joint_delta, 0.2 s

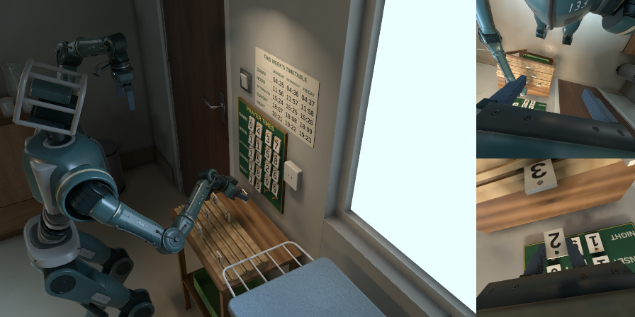R joints 41 20 -39 87 13 -72 39, 641 -162 826, 71 -2 -70, 3 100 1, 39. L joints 158 18 -104 86 -27 104 -112, 285 46 1265, 0 0 -100, 0 100 0, 110. Torso joints 331. Camera -59 -1370 1930, 41 73 -55, 86 -50 -2

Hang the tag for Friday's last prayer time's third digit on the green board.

R555483507367533574449491 L500501500502500499500500 T501
